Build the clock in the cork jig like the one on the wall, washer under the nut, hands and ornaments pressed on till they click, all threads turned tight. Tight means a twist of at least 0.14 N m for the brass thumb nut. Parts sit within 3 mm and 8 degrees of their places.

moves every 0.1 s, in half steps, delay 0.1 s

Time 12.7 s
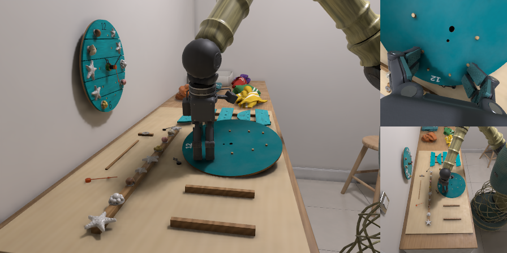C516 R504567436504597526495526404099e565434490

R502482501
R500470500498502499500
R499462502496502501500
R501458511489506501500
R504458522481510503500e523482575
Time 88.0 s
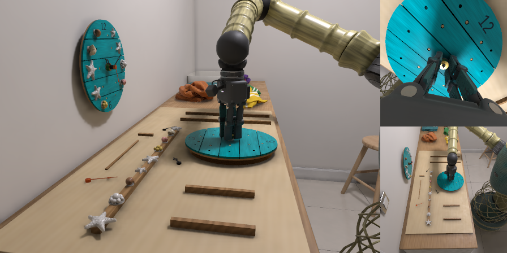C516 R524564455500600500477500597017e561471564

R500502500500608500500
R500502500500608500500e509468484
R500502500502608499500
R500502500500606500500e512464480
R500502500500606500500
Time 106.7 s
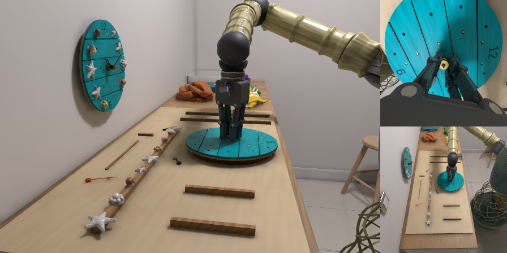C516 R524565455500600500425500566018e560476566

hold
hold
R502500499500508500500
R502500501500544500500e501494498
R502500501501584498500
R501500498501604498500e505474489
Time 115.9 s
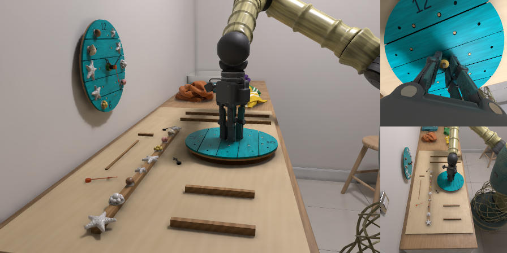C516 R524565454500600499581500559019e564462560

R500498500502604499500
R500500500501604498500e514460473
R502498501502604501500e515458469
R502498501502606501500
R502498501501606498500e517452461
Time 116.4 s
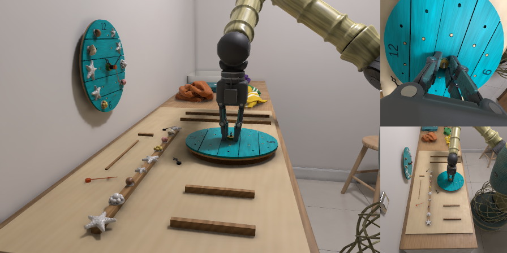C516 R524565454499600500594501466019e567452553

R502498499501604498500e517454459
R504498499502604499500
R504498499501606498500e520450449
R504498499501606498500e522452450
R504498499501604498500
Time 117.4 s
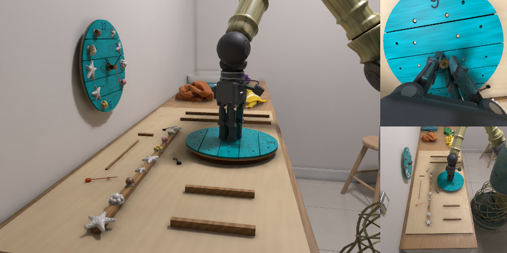C516 R524565455499600500435499424019e580425524

R503498497501568498500
R503498497502566501500e518476447
R503498497502564501500
R501498496500564500500
R501498498500566500500
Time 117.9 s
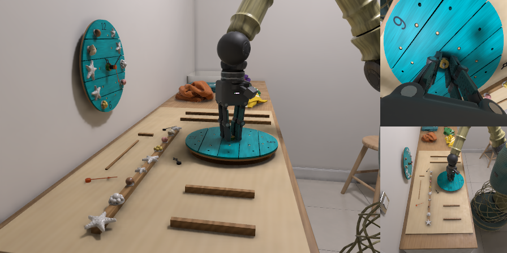C516 R524565455500600500403500476019e585418509

R501498498500566500500e519484445
R501498496500564500500
R501500498500562500500
R501498498500548500500
R500498500500532500500e507496481
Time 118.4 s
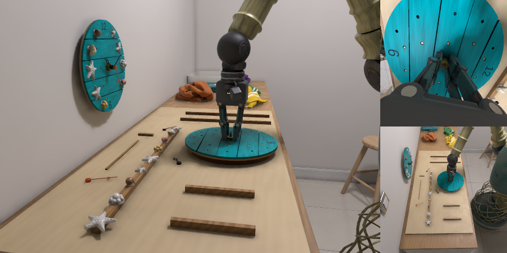C516 R524565454500600500406500534017e590414494

R500498500500522500500
R500500500500500500500
hold
hold
hold
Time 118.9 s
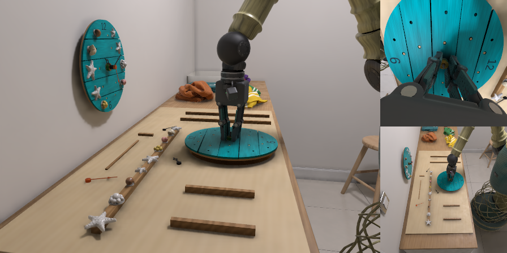C516 R524565454500600500409500541017e590414491

hold
R500498500500500500490
hold
hold
R500498500500504500500
R500498500500512500500
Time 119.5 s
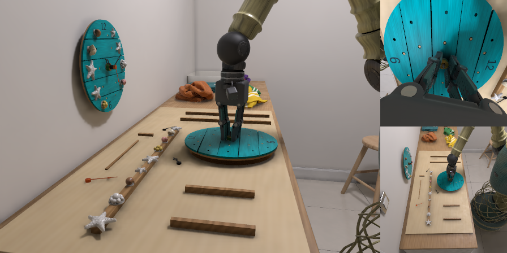C516 R524565454500600500409500542017e590414491

R501498498500516500500
R500500500500514500500
R500500500500510500500
hold
hold
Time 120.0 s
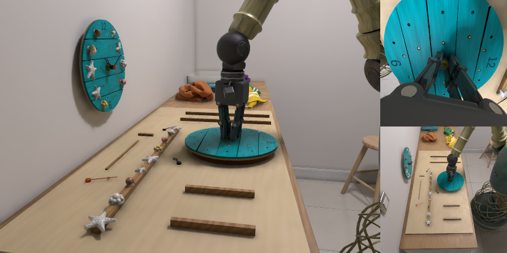C516 R524565454500600500414500550017e591414489

hold
R500498500500500500513
hold
hold
hold
R500498500
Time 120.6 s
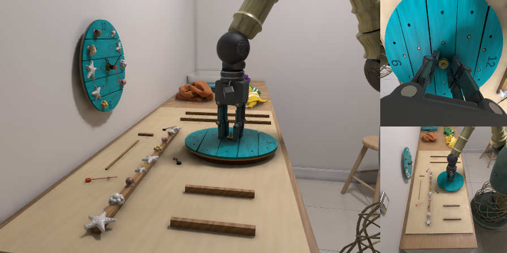C516 R524565454500600500414500550030e591413489

R500480500
R501460498
R499456496500496500500
R492466492500488500500e512492518
R479480484502464501500e488506530
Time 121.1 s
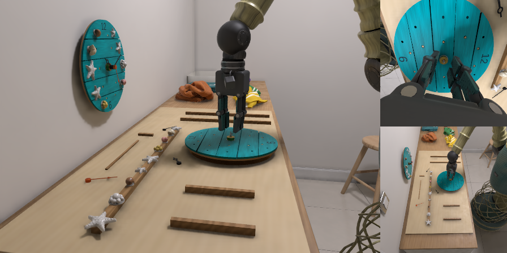C516 R524558454500600500412500548030e595411490

R469486475502436499500
R467494470502416499500
R467498470502410501497e449532551
R468502473502406501500e448536554
R469502475502406501500e451540551
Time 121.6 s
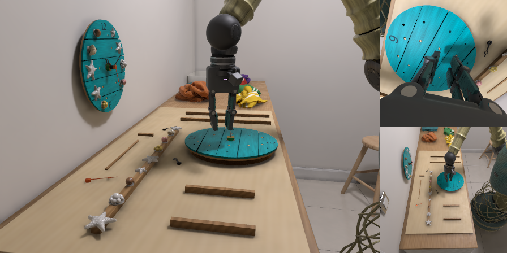C516 R516555447500600502401500484027e587416501

R473502476502406501500e454540550
R473502476502406501500e454542550
R475502477501404502500e454544550
R473504478499404502500
R475502479499404502500
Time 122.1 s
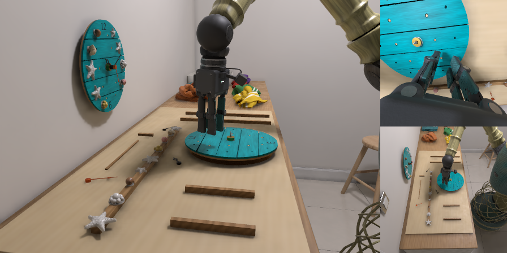C516 R508556441497600503450501413027e574427514

R475502477499404502500e459550543
R476502475499404502500e459556545
R475502477499404502497e460558541
R475502479499404504497e461556537
R475502477497404503500e462558533
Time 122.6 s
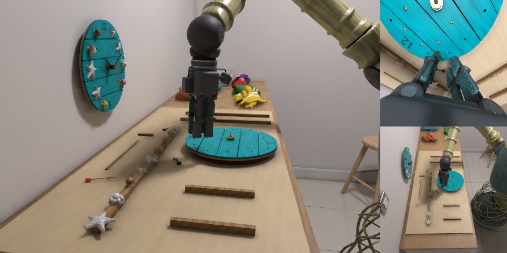C516 R501556435495600498537501407024e563441525

R473502476498404501500e462560527
R473504476498404501500e461564523
R472506474498404501500e461564514
R472510474498406501500e461564506
R472518474498408501500e461566500
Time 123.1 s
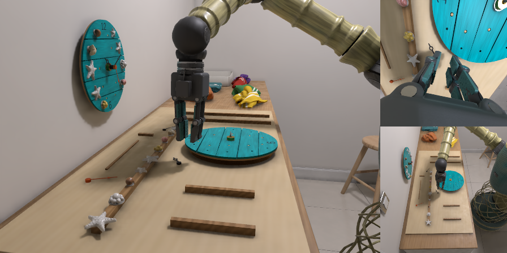C516 R494557428498600493595500470024e552458532

R475528477498414499500e462564496
R484534483498434499500e471554494
R490536489498456499500
R499526496498478501500
R500514500499492502500
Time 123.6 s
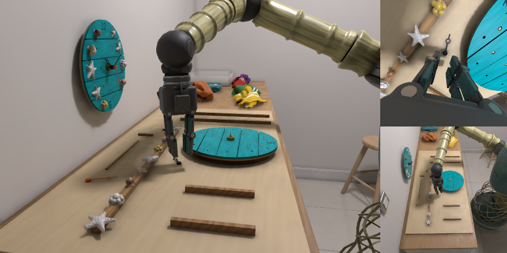C516 R489565424503600491595500530024e544473531

hold
R501502498
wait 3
R500500500
hold
hold
R501510496498498499500
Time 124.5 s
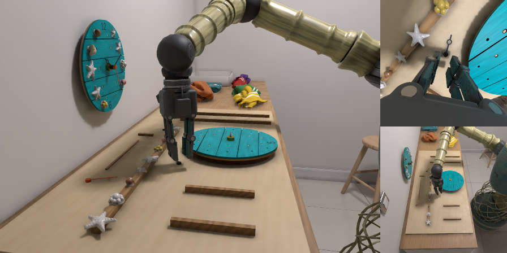C516 R489566424503600491595500532024e543474530

R503520495498496499500
R503526497
R501522498500498500500
R501516498
R501510498
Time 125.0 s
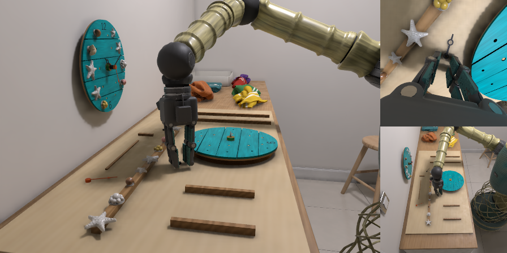C516 R489571423503599490594500534024e542476530

hold
hold
R500504500500500500483
hold
hold
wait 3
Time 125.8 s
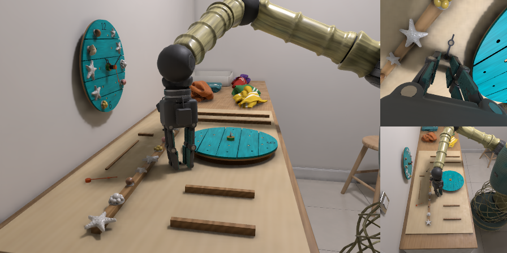C516 R489572423503600491594500534024e542476529

hold
hold
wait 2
R501488498
R502470501e505492505
R505442503500496500500e511482511
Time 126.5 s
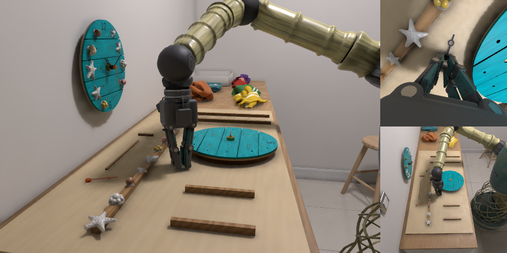C516 R489572423503600491594500534011e542476529

R512424508502490501500e519470515
R534430521502476501500e523470529
R555450535504464501500e527476545
R566472549504456501500e529488555
R571490552504450501500e528496559
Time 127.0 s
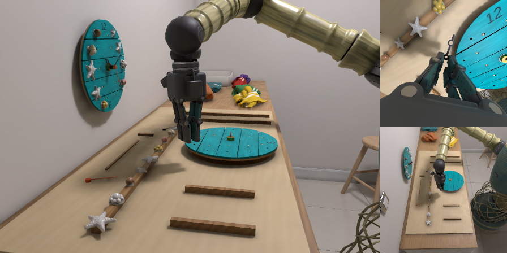C516 R496556428503600493587501549011e547469537

R571500550506446502500e526502559
R572502548506446502500e524504556
R573502551504446501500e528504557
R573500551503448503500e531504560
R573502551503452503500e533508561
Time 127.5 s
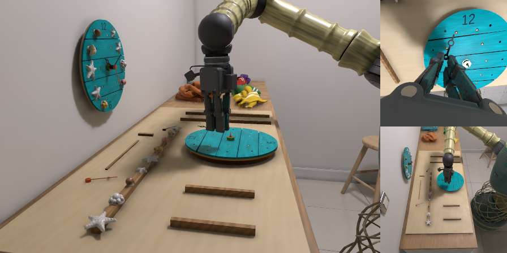C516 R515554441503600498555500584011e555469553

R571504550501458502500e534510559
R559510541502472501500e528510549
R544514530502484501500
R523516514
R507512504
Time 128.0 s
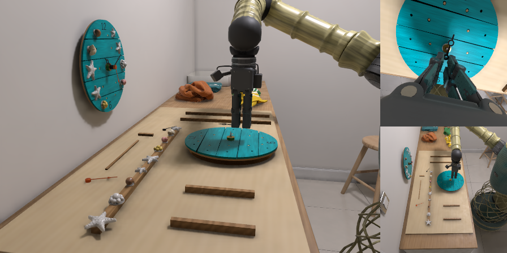C516 R531556453500600500526500597011e563471567

hold
hold
hold
hold
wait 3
R490502499498494499500
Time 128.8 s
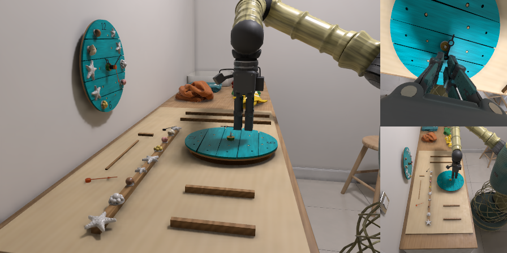C516 R532558454500600500525500597011e563472567

R482502499498492499500
R480502499498494499500
R484502498
R492508498
R498516499
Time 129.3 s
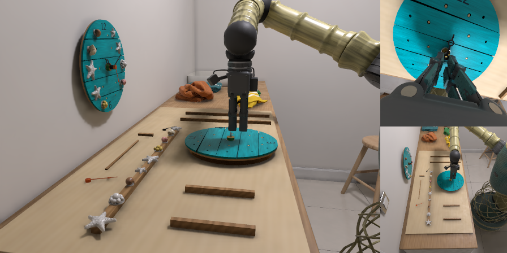C516 R528558454500600499521501598011e562473567

R500518500
R501514498
R501508498e494510498
R502506499
hold
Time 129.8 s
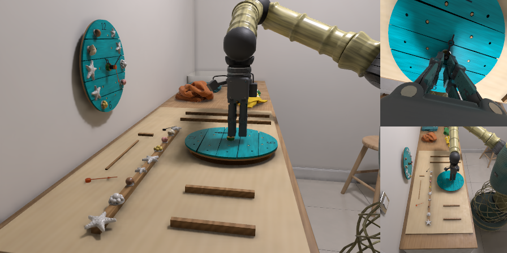C516 R528562454500600499521501598011e561475566

hold
R500500500
hold
hold
hold
R501504498
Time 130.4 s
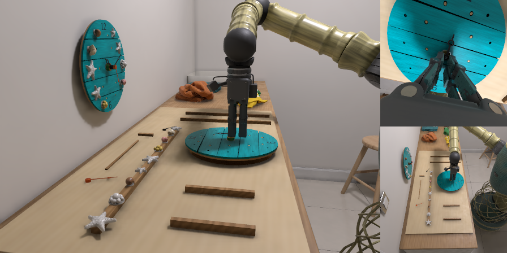C516 R528563454500600499521501598011e561475567

R501508498
R500508500
R500510500
R500512500501500498500
R500514500
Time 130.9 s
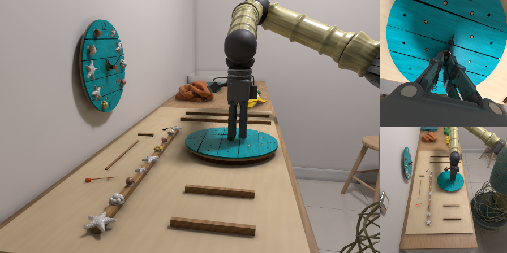C516 R528563454499600499521501598011e561475567

hold
hold
R500508500
R500500500501500498510
R500500500501500498509
hold
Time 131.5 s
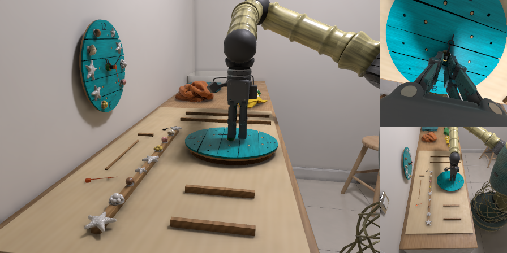C516 R528563454500600499521501598020e561475566

hold
R501494498
R501478498
R500460500e509488505
R497458503500502500500e511490507
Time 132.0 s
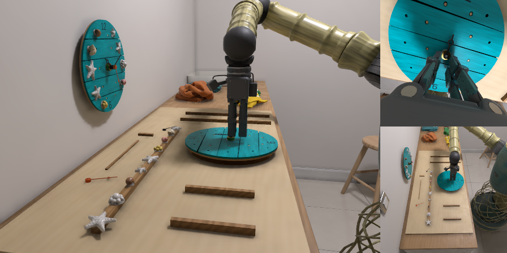C516 R528561454501600499521500598020e561474566

R487468509500508500500
R466478526500526500500
R445486541501546498500
R439496548501560498500e514502518
R438502547501568498500e512504518
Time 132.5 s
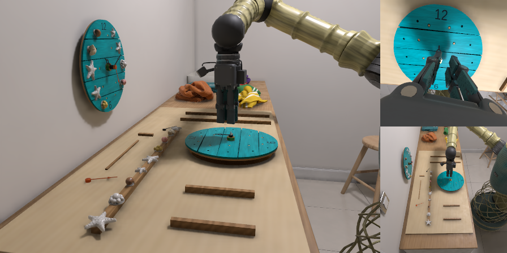C516 R520554460501600499544500590020e565472569

R440504546500574500500e511502513
R442502545500578500503e511498511
R445504543500580500500e510496509
R445504541500580500500e509494506
R446504539500580500500e507492504
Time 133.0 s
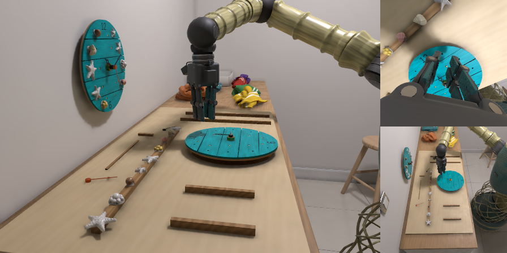C516 R504555473501600497592500539023e568472573

R446502539500580500500e506492502
R446502539499580502500e506492502
R447504542499580502500e506490500
R447504542499580502500e503490497
R445502541499580502500e502490494
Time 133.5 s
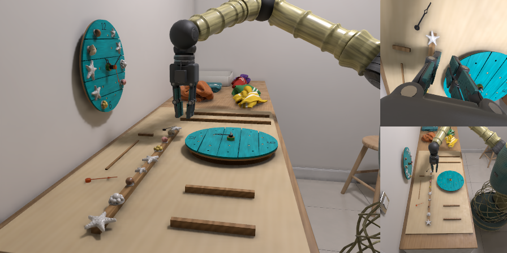C516 R489556484499600496594500466023e569470573

R441502544499578502500e498492491
R440504546499576502500e494496490
R440514546499572502500
R442526545499564502500
R458538532499546502500
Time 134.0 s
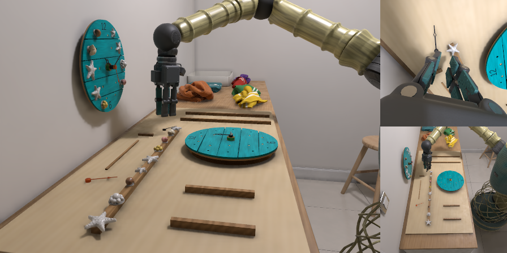C516 R473558496495600497550499413023e568469571

R479542517501530502500
R495534505501514502500
R498518499e495510503
R502506501500500500500
R502502501
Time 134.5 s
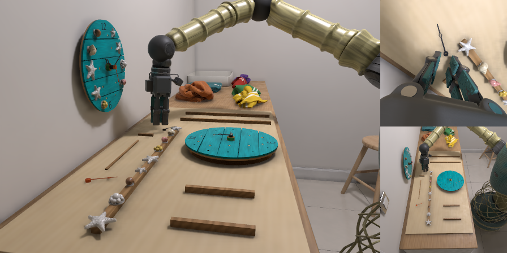C516 R469566500494600498532500405023e565471569

hold
hold
hold
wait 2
R499506498500496500500
R497516495500492500500
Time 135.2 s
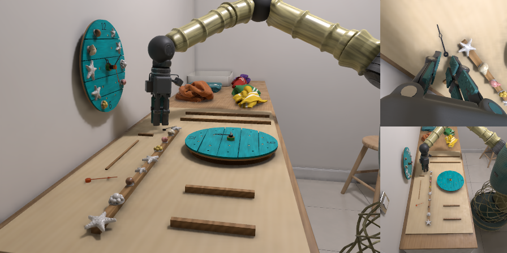C516 R469566500494600498532500405023e565471569

R497524495500492500500
R499524498500494500500
R501518498
R501510498
hold
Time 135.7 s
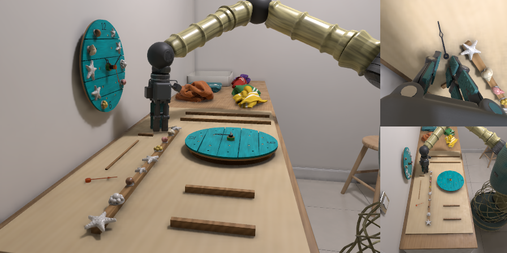C516 R468572499494600497537500407023e563473568

R500500500500500500483
hold
hold
hold
hold
